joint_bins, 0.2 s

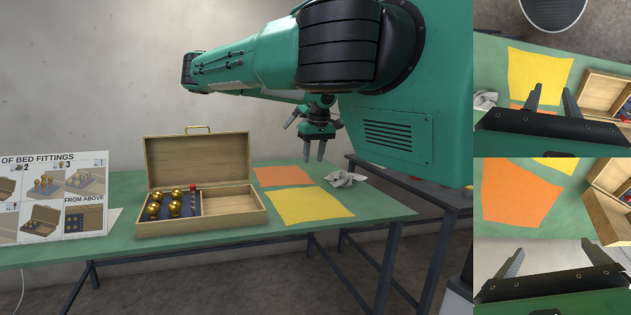R joints 95 43 -108 102 67 -40 51, 693 -148 294, 52 36 -78, -38 91 16, 110. L joints 88 16 -103 122 76 -81 96, 394 -17 243, 9 -1 -100, 21 98 1, 40. Torso joints 779. Base. Camera -208 524 494, 88 -37 -30, -40 -92 -2

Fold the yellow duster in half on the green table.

117 117 138 120 139 93 151 255 127 128 127 128 127 128 128 93 130 128 128 128
